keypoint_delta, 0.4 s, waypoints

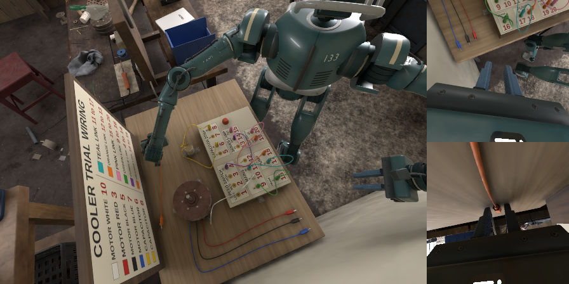R -342 822 415, -26 65 72, -94 -1 -34, 26. L 395 618 131, -51 85 12, 22 0 97, 25. Base. Camera 1598, -7 91 41, 100 8 0

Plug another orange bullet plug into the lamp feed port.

R500501501476500492525500509 L500500500 B500500500
